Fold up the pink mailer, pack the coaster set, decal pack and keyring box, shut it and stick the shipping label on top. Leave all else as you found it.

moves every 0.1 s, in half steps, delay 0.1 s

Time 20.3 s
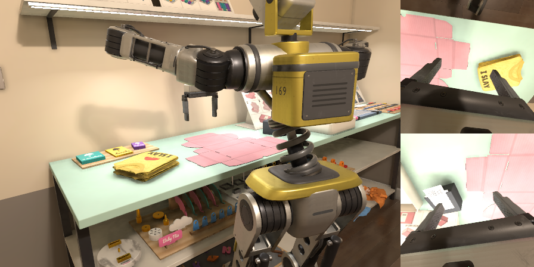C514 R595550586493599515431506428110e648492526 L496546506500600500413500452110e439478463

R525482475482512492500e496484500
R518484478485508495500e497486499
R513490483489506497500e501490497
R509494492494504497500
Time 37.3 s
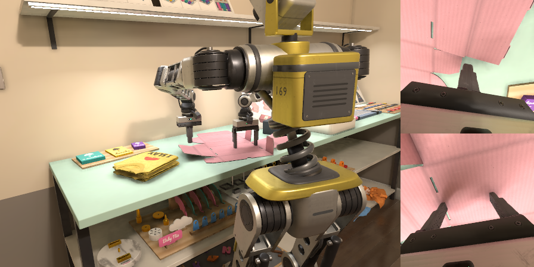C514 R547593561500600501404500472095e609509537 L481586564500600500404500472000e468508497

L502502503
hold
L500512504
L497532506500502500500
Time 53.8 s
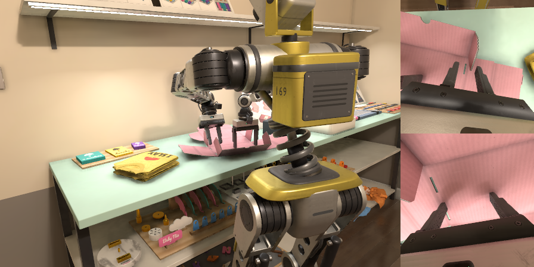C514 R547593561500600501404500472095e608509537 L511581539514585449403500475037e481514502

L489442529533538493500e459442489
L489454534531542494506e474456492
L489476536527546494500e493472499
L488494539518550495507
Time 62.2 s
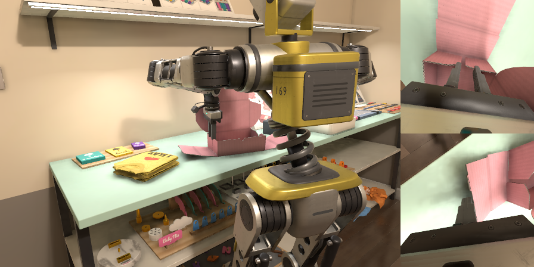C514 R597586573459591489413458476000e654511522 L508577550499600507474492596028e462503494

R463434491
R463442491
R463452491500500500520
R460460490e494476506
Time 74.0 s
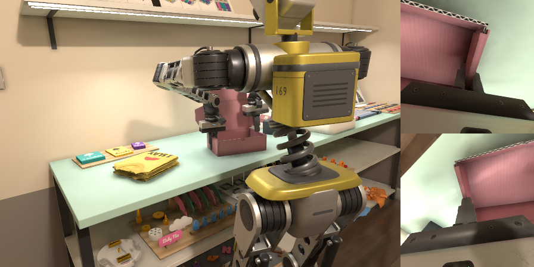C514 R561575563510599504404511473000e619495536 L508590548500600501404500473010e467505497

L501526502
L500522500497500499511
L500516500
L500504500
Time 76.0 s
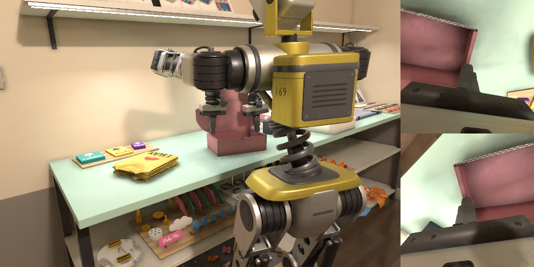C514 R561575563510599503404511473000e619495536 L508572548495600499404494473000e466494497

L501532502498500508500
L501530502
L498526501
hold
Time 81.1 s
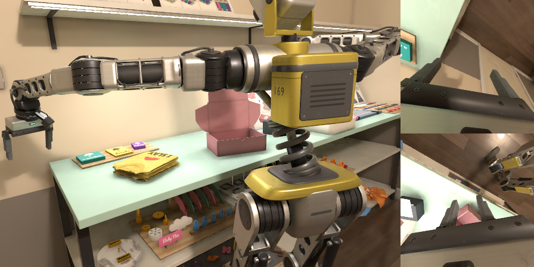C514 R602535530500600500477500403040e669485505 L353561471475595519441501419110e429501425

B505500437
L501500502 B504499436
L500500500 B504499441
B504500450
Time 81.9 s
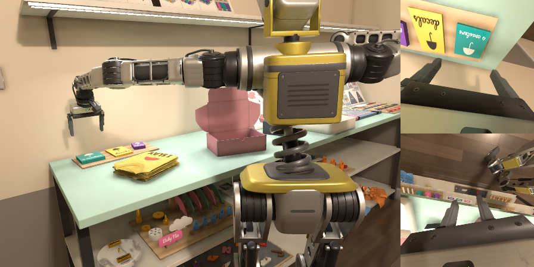C514 R628535517500600500449500414040e685485472 L374561535482595525420500441110e432501468

hold
hold
hold
hold
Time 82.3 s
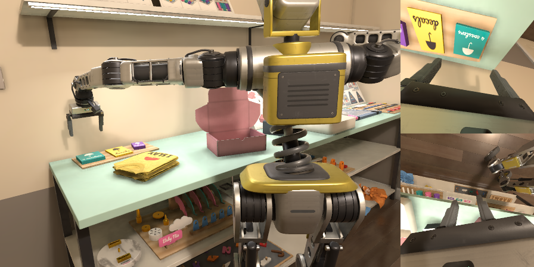C514 R628535517500600500449500414040e685485472 L373561534482595525420500440110e432501468

hold
L501536502
L502572503
L500584504
L499580503
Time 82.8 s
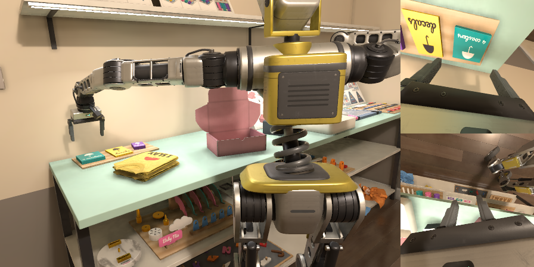C514 R628535517500600500449500414040e685485472 L373569534482595525420500440110e432502470

L501568502
L501556502
L500546500
L500538500
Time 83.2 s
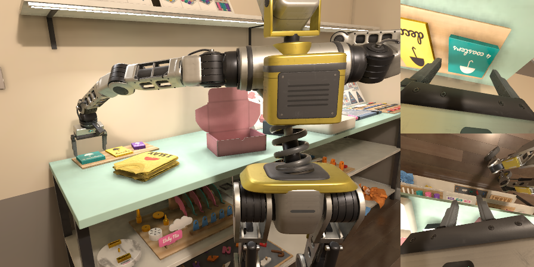C514 R628535517500600500449500414040e685485472 L373585535482595525420500440110e434506477

L500522500
hold
hold
L500500500498500501495
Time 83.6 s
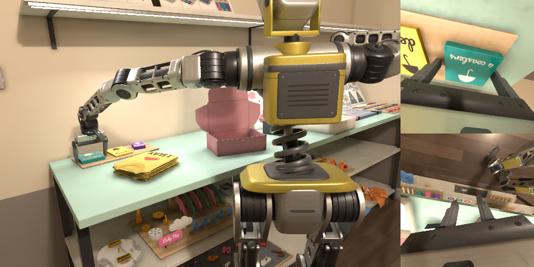C514 R628535517500600500449500414040e685485472 L373590535482595525420500440110e436509480

L500500500
L500500500500500500495
L500500500
L500500500500500500495
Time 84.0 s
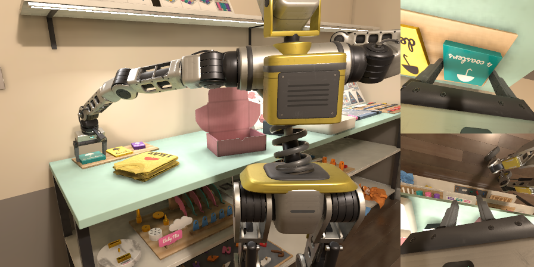C514 R628535517500600500449500414040e685485472 L373590535482595525420500440101e436509480

hold
L500500500500500500495
hold
L500496500
L500480500
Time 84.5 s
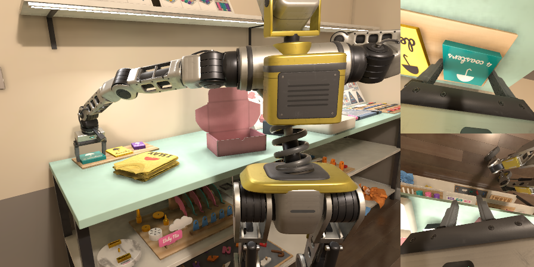C514 R628535517500600500449500414040e685485472 L373590535482595525420500440097e436509480

L500458500
L500434500
L500424500
L500450500
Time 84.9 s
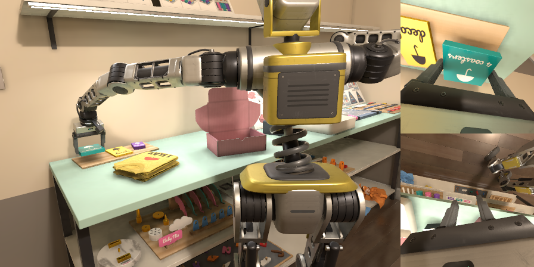C514 R628535517500600500449500414040e685485472 L373579535481595525420500440097e434505476

hold
L500500500
hold
L503492501
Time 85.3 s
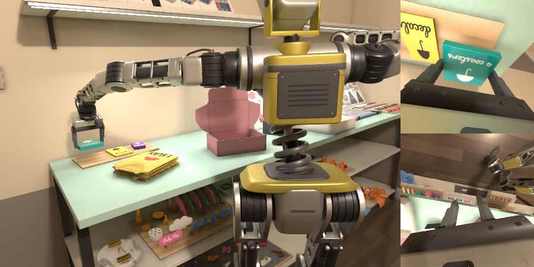C514 R628535517500600500449500414040e685485472 L373575535481595524420500440097e433503473

L512460500
L525432500500502500500
L555448496500504500500
L584478494500506500500
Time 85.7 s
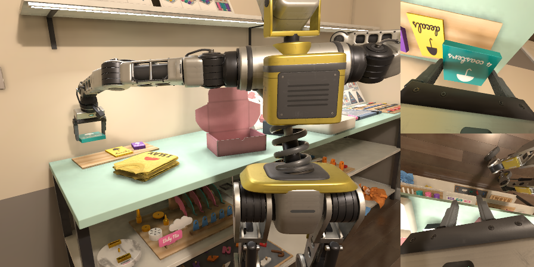C514 R628535517500600500449500414040e685485472 L378565535482595525419500441097e432502467

L601492496502506499500e500516431
L610494495501506497500
L614496495499508498500
L615496492499508498500
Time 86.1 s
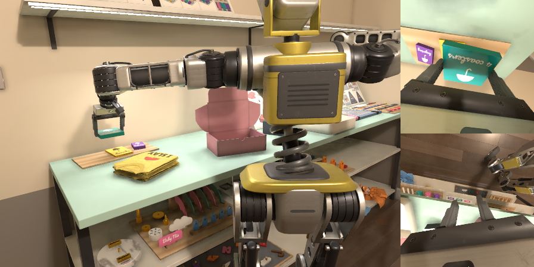C514 R628535517500600500449500414040e685484472 L400563534482595526417500445097e431504452

L613496493499508498500
L613498493499508498500e503508485
L614498495499508498500
L613496493499508498500
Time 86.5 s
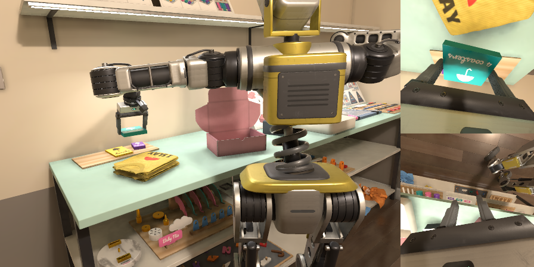C514 R628535517500600500449500414040e685485472 L425562532484595527414500450097e432505446

L615498492499508498500
L616498494499508498500
L613496493499506498500
L612496494499506498500
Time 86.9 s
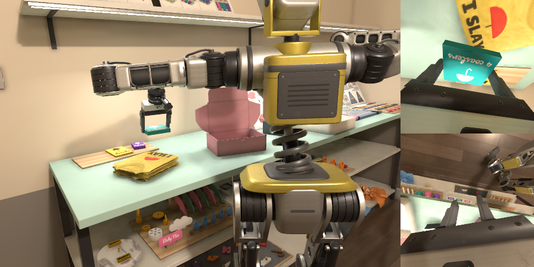C514 R628535517500600500449500414040e685485472 L450561531485595528411500455097e431504448

L611496497500508500500
L612496499500508500500
L611498508499508498500
L609500521499508498500
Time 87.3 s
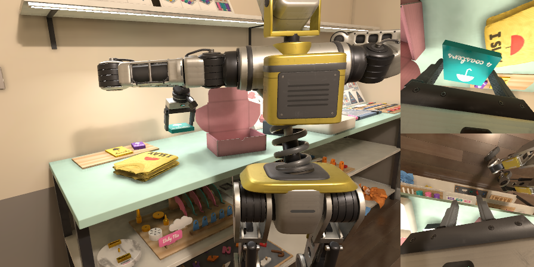C514 R628535517500600500449500414040e685485472 L475560530487595529409499459097e431502461

Re500502500 L606500532499508498500e534476625
L604500537500506500500e549472626
L602500541500506500500e564478620
L605502539500508500500e572488611
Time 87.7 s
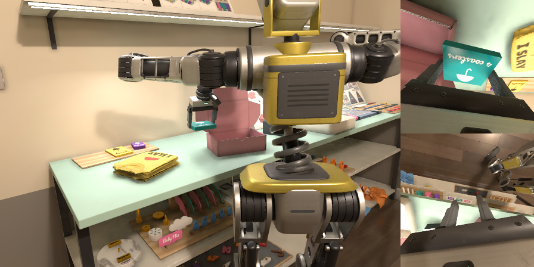C514 R628535517500600500449500414040e685485472 L499560538488595529407499464097e439497489

L606502541502508499500e580490600
L604502542501508497500e586492587
L604502542501508497500e585494573
L601504539502508499500
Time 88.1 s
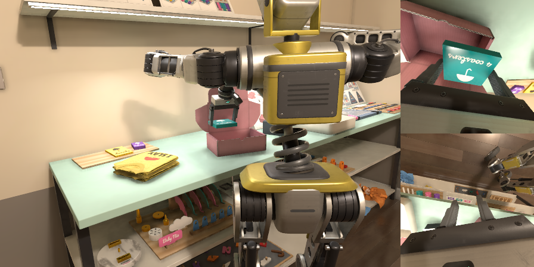C514 R628535517500600500449500414040e685484472 L522561547490595529405499469097e456494512

L572518537
L536540535500504500500
L509534525
hold
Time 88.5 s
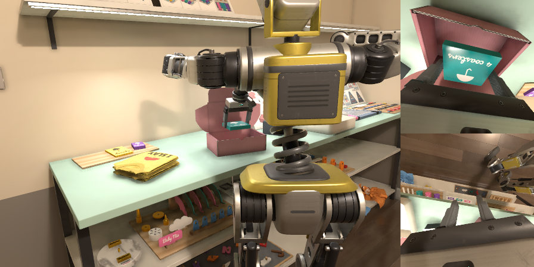C514 R628535517500600500449500414040e685485472 L535567555491595529404499473097e472497522

hold
L499500498
hold
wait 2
L497500499
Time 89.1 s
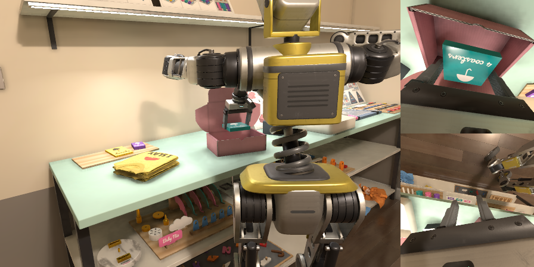C514 R628535517500600500449500414040e685485472 L535567555491595530404500473097e472498522

hold
hold
hold
L499542507
L498584513
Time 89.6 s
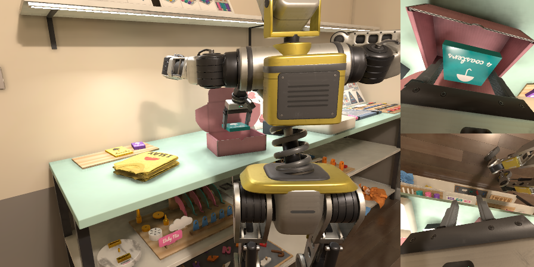C514 R628535517500600500449500414040e685485472 L535568555491595530404500473097e472498522

L497596511e515546505
L498584505e514538504
L500562500e510530501
L501540497e507520501
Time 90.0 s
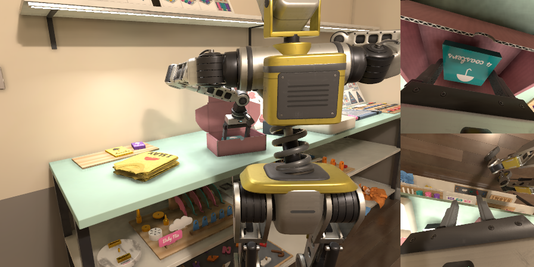C514 R628535517500600500449500414040e685485472 L534587557491595530404499473097e475508523

L499518498
L500504500500498500513
hold
L499492498500500500500
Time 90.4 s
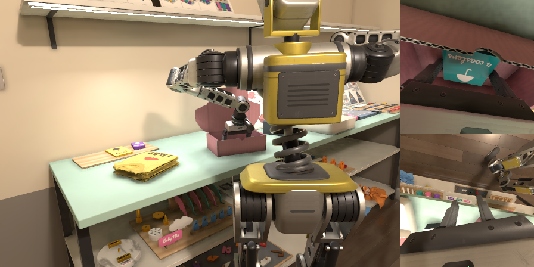C514 R628535517500600500449500414040e685485472 L534592557491595530404500473110e476510523

L502450492
L505404484
L500388479e475440493
L489398476499498498500e474442487
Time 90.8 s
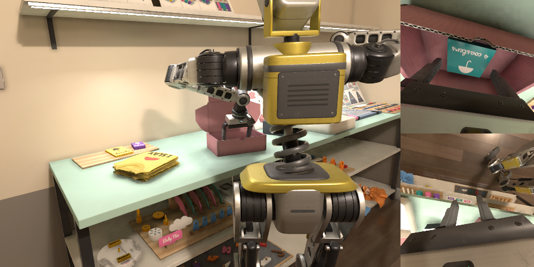C514 R628535517500600500449500414040e685485472 L535581555491595530404500473110e473505523

L460426470497496499500
L429454464496494500500
L406476459495492498500
L393488457496490498500
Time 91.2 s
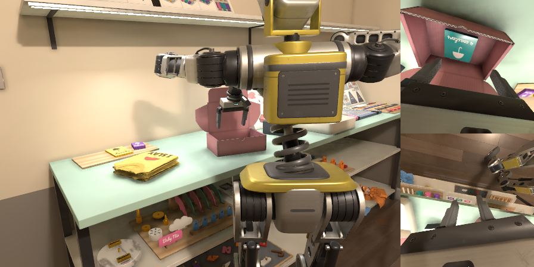C514 R628535517500600500449500414040e685484472 L526564549491595528405500470110e463496517

L387494456495490498500
L386494454495490498500
L387494456495490498500
L388494458495490498500
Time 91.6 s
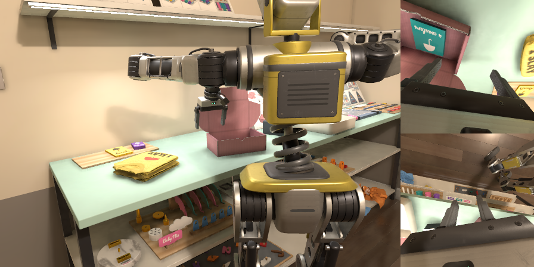C514 R628535517500600500449500414040e685484472 L502561539491597525407501463110e442497495

L389494467495490498500
L389496478495490498500
L387500500495490498500
L387504520495490498500
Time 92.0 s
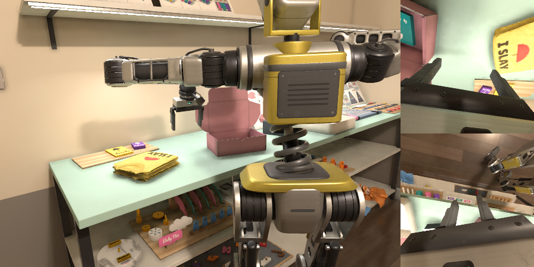C514 R628535517500600500449500414040e685484472 L477560532492597521410502456110e432500469

L387506532496490500500e497508474
L386504535496490500500e500506491
L386502537495490498500e500500504
L387504539496490498500e501496518
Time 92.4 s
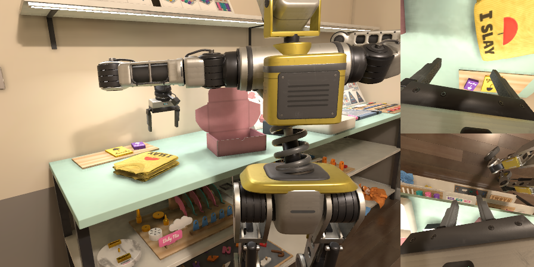C514 R628535517500600500449500414040e685485472 L452561537492598516414501450110e431502461

L388506538497490499500
L387504536496490500500
L388504538496490500500
Re500502500 L390506537497492499500e513488564
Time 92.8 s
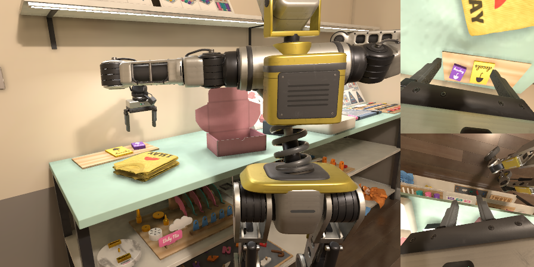C514 R628535517500600500449500414040e685485472 L426562546493599512418501443110e432501467

L401508533497492499500
L414506531497492499500
L433530524496494500500
L459566517
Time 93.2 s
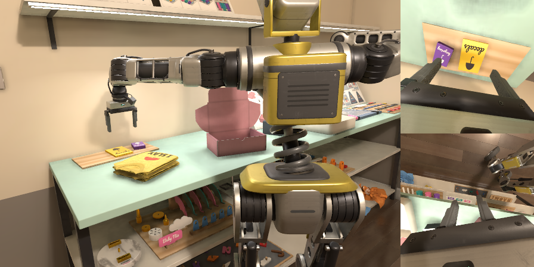C514 R628535517500600500449500414040e685485472 L404563553494599509422501438110e436499482

L482576508
L495544503
hold
hold
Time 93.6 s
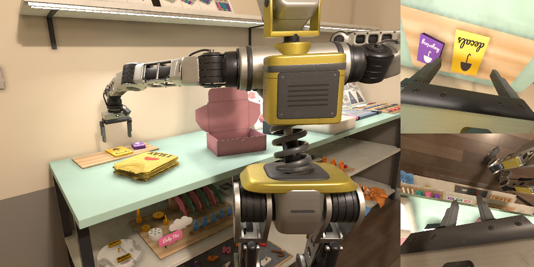C514 R628535517500600500449500414040e685485472 L398576555494600508422500437110e440504492

hold
hold
L501538502
L500572504
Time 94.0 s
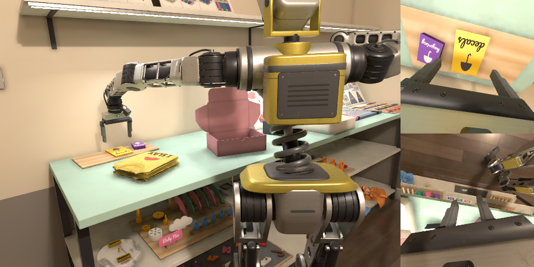C514 R628535517500600500449500414040e685485472 L398576555493599508422500437110e440504492

L500572504500502500500
L500552500
L501526497
L500508500
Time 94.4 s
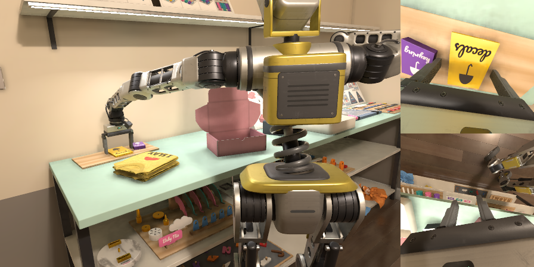C514 R628535517500600500449500414040e685485472 L398590555494599508422500438110e444513497

hold
hold
L500500500500500500495
hold
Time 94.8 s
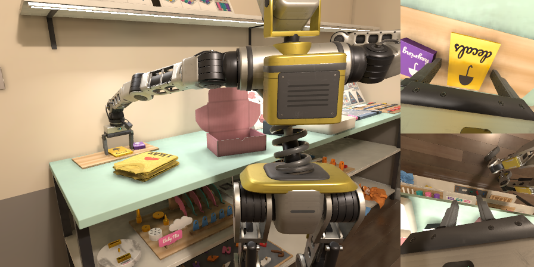C514 R628535517500600500449500414040e685485472 L398591555493599508422500438110e445513497

L500500500500500500495
hold
L500500500500500500495
hold
